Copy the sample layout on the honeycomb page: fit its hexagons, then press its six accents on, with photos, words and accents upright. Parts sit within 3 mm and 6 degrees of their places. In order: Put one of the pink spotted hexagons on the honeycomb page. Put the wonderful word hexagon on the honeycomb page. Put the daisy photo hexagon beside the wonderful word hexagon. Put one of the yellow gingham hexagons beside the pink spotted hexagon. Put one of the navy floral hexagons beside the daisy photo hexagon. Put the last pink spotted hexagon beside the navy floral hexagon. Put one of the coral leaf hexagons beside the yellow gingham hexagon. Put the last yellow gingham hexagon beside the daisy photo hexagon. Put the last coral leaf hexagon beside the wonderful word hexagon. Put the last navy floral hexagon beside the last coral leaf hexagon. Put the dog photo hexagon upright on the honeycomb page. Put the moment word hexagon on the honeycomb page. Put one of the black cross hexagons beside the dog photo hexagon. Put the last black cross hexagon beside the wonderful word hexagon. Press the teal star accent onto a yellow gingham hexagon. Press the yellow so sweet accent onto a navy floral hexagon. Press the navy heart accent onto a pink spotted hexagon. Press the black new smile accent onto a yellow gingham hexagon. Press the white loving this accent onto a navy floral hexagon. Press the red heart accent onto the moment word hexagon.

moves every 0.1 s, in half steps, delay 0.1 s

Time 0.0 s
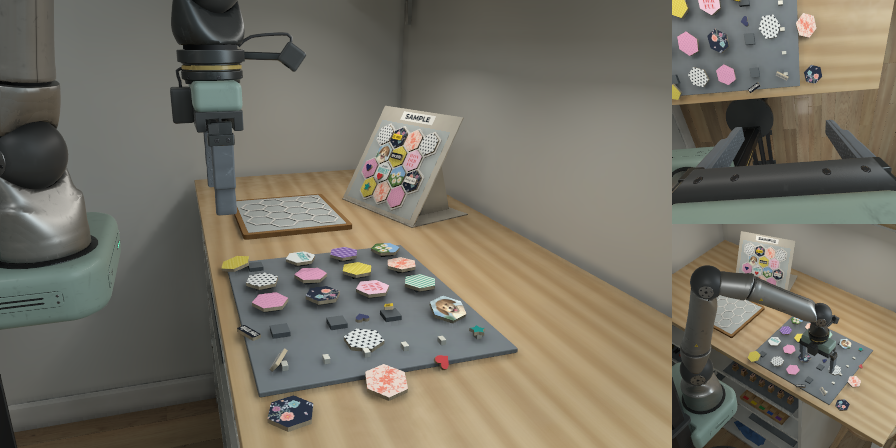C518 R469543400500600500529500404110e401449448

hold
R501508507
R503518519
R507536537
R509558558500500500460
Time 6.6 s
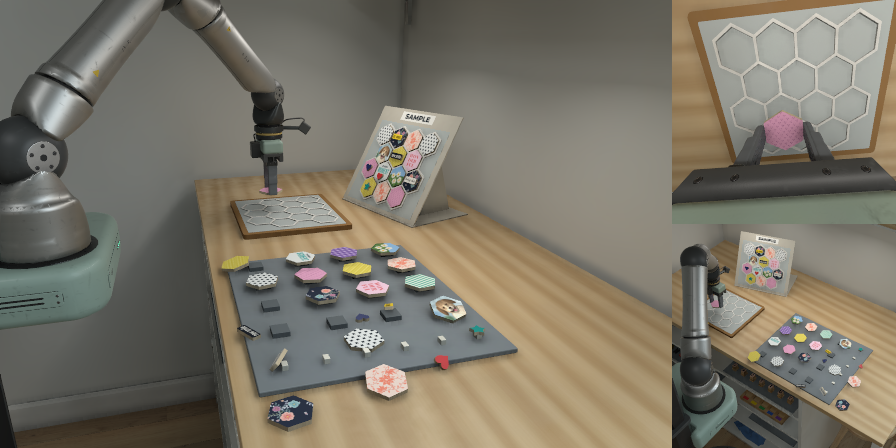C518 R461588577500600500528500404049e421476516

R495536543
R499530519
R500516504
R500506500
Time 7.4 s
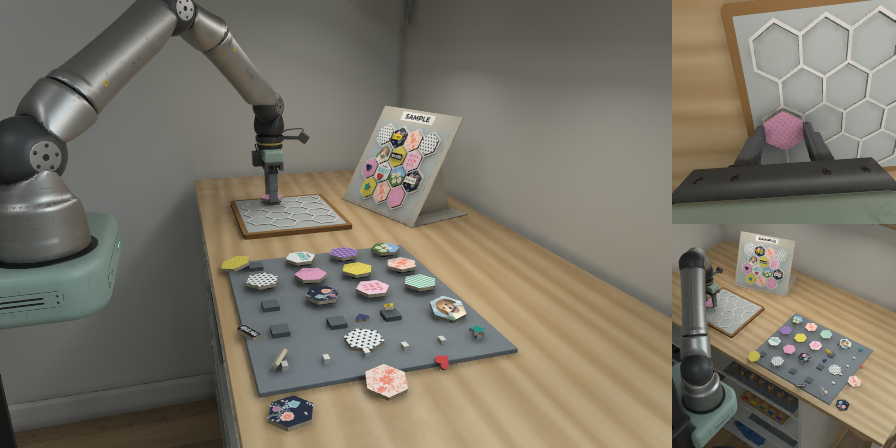C518 R459596588500600500529500404049e422485525

R498504499
R496508499
R498510499
R500508500
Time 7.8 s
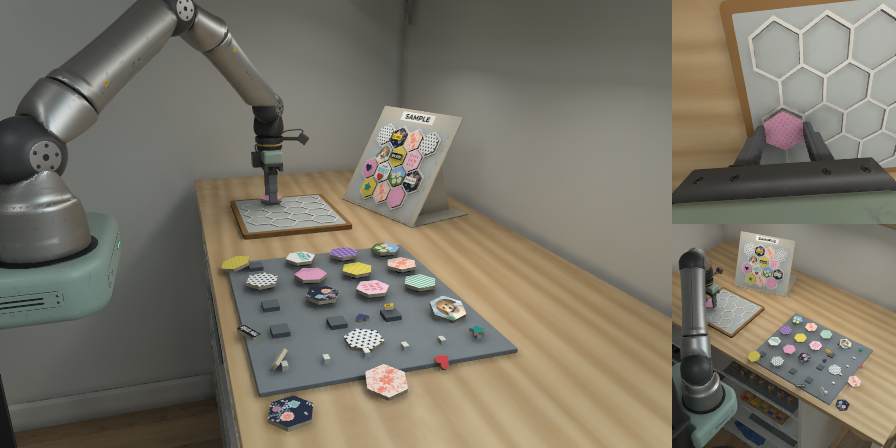C518 R459597588500600500529500404049e422486525

R500506500
R500504500
hold
hold
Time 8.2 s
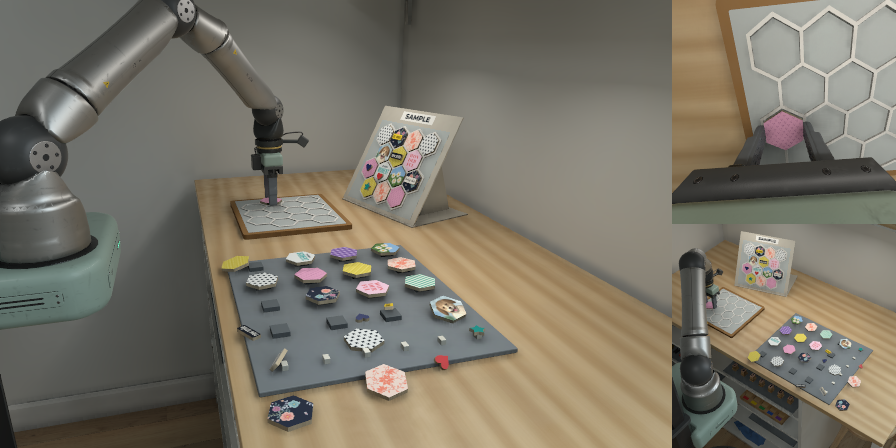C518 R459599588500600500529500404049e422486525

hold
R500500500500500500510
R500500500500500500507
hold
hold
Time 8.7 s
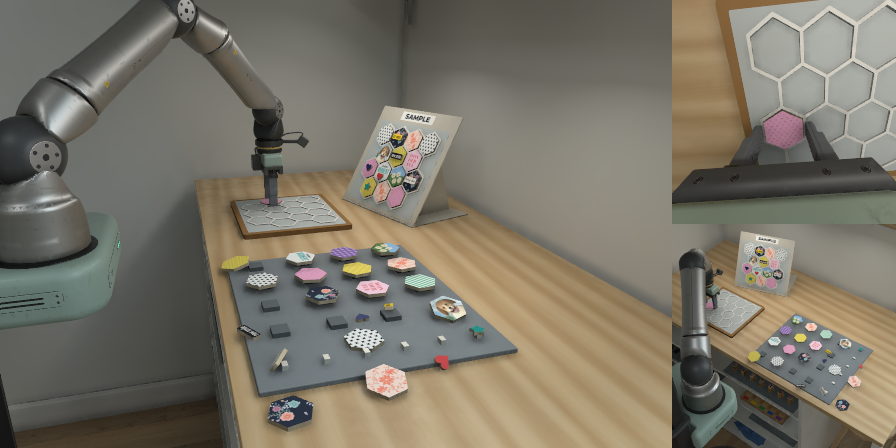C518 R459599588500600500529500404056e422486525

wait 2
R501482498
R504462491
R519450464500494500500
R537450435500486500506
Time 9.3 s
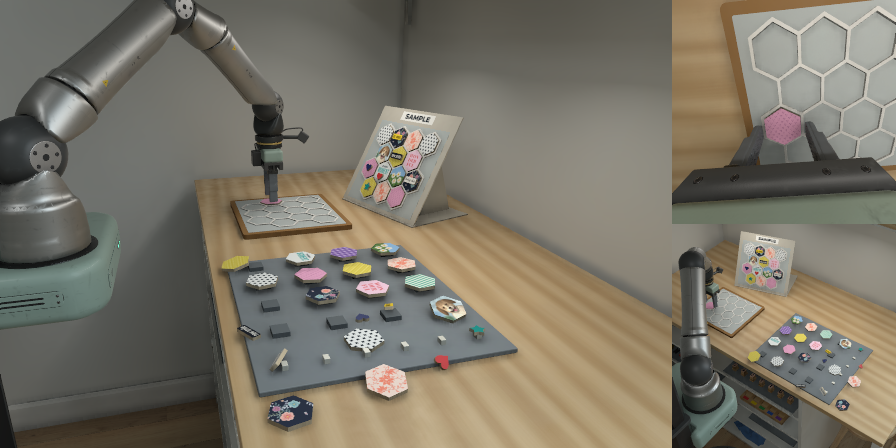C518 R459595587500600500529500404056e422484523

R551466411500478500500
R558484398500474500500
R562494394498474499500
R561498391498474499500
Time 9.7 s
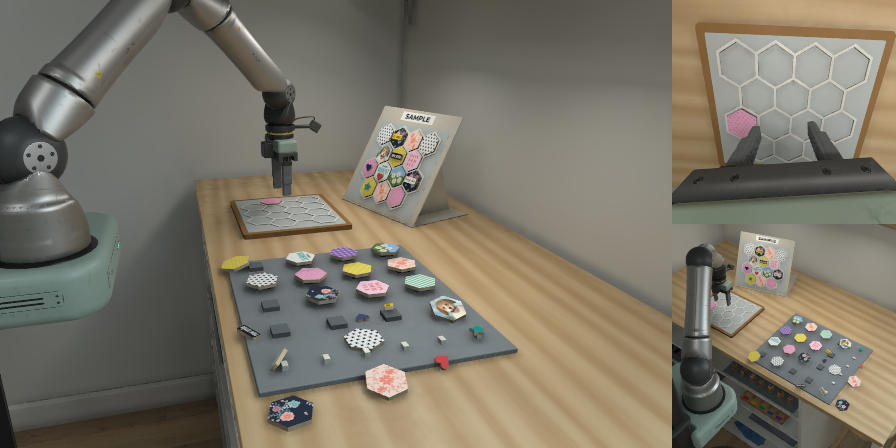C518 R470587569500600501543500410062e426475510

R560500393499474502500
R560500393500474500500
R560500393500474500500
R560500393500472500500
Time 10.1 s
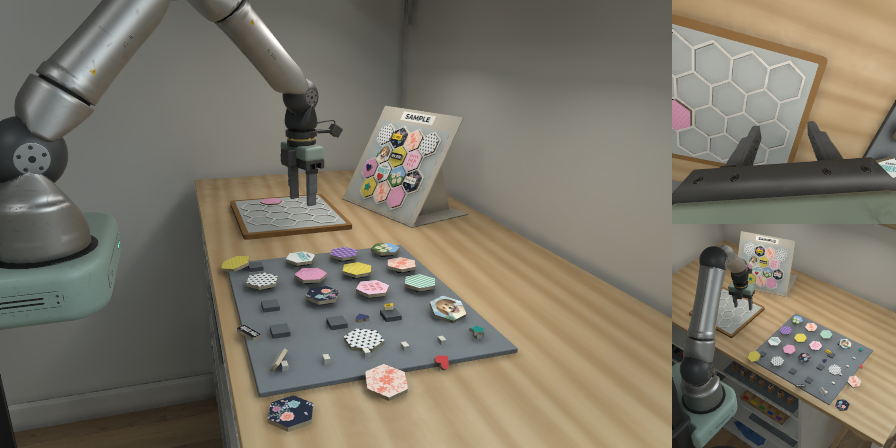C518 R484587545500600500561500421062e433471497

R563500392500472500500
R560500393498474499500
R560500393498474499500
R560500393500474500500
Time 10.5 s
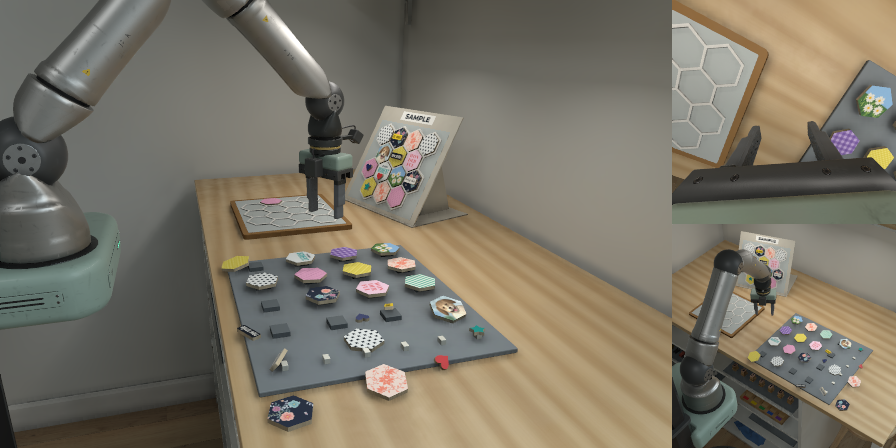C518 R498587521500600500576500435062e439470483

R562500394500474500500
R562500394500474500500
R560502393500474500500
R561500391498474499500
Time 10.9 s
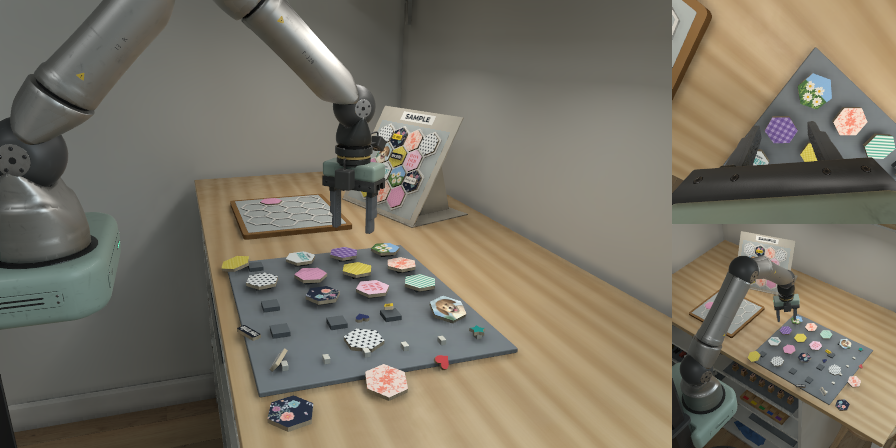C518 R512587497500600500588500452062e446472470

R561500391498474499500
R560500393500474500500
R560502393500474500500
R562502394500472500500
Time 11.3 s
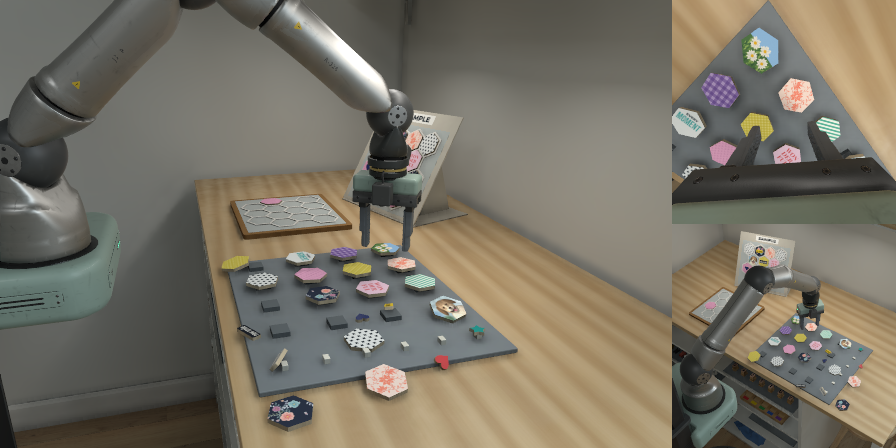C518 R525587472500600500596500471062e452478456

R561502395500474500500
R559506396501474498500
R549516410499474497500
R539526430498476499500
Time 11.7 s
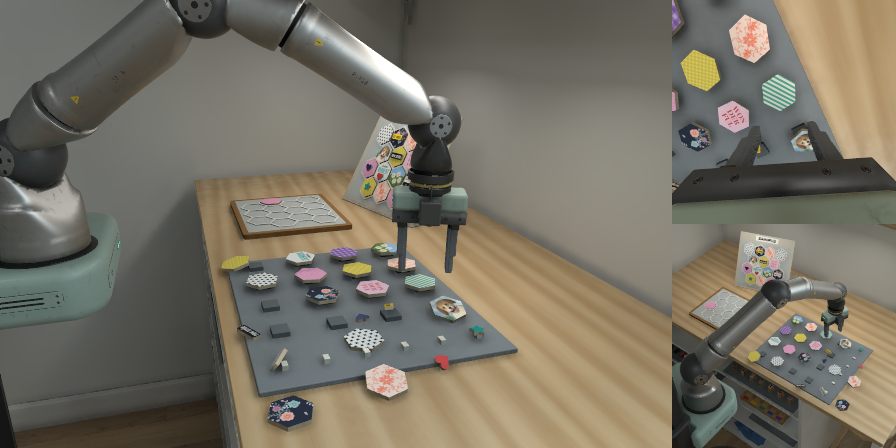C518 R539587449500600501600500492062e459488444

R525530458500480500500
R512528481501488498500
R504516495
hold
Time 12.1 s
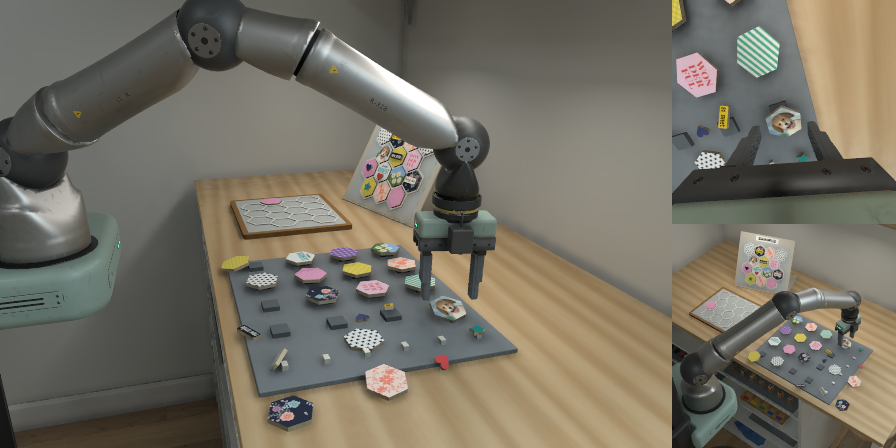C518 R545593438500600501600500507062e463497438

R500500500
hold
R500498500
R497486501499504502500
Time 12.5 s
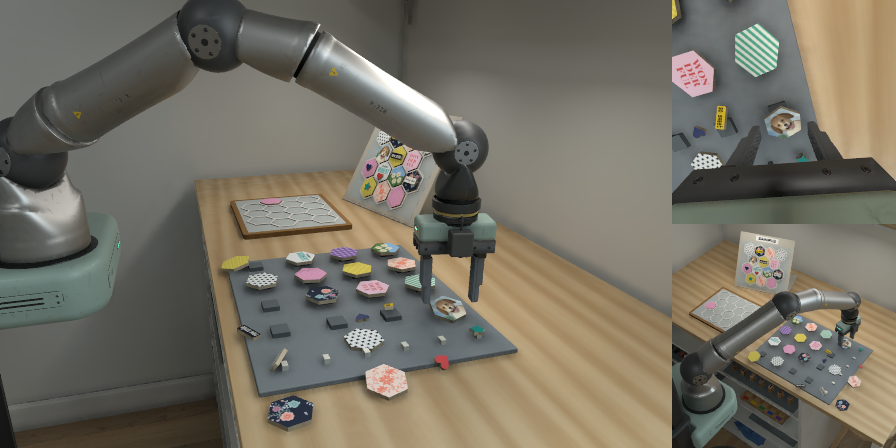C518 R545594438500600500600500507062e463497438

R489472506500510500500
R462468524500516500500
R433472542500522500500
R417482557500524500500
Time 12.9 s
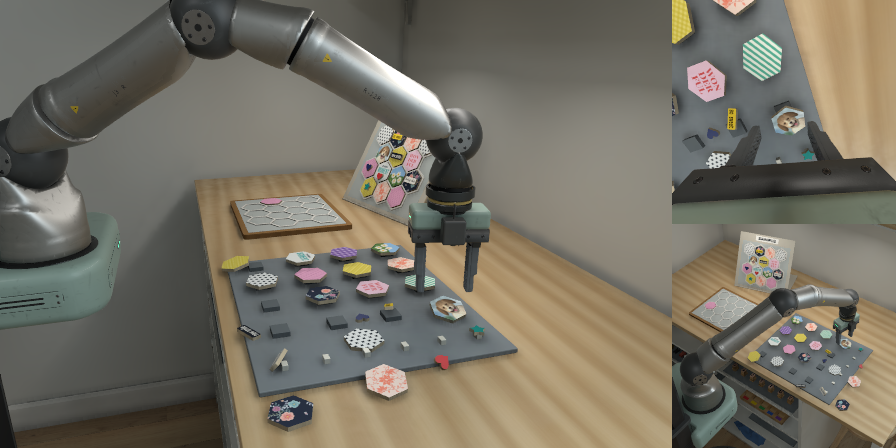C518 R541589440500600500600500499062e460491439

R410496559500524500500
R419508551499524502500
R436516541499522502500
R462522526499516502500
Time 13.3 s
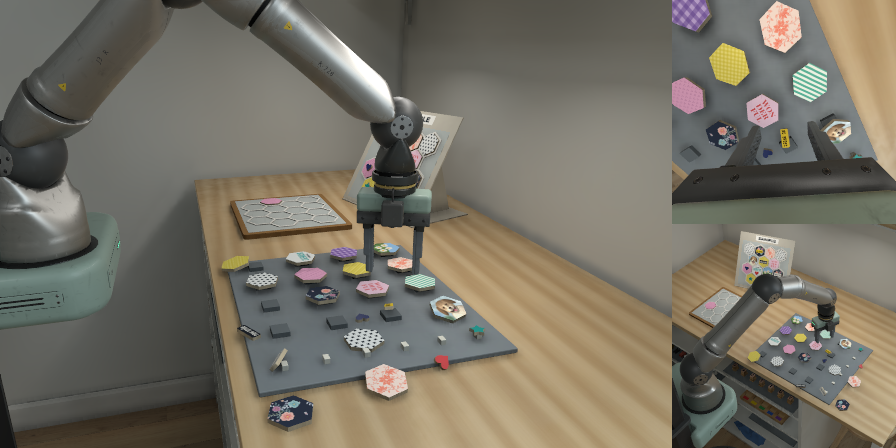C518 R523588452501600500598499481062e449476446

R483520510502510501500
R495512502
hold
hold
